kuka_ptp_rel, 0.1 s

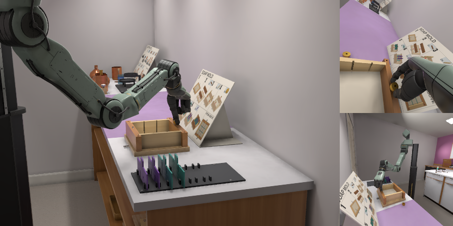R joints -79 38 76 10 -78 -14, 170 719 103, 0 0 -100, -8 100 0, 4, tips 7 40 149, 33 71 151, 8 54 93, -14 48 82. Torso joints 686. Base. Camera 984 -833 559, -46 85 -24, 88 48 -1

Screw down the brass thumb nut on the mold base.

PTP_REL {A1 0.01, A2 0.02, A3 -0.05, A4 0.01, A5 0.02, A6 -0.01}
GRIP(8.1)
SET_thumb({thumb_x -1.4, thumb_y -3.1, thumb_z 0.0})
SET_index({index_x 1.0, index_y 2.6, index_z 0.4})
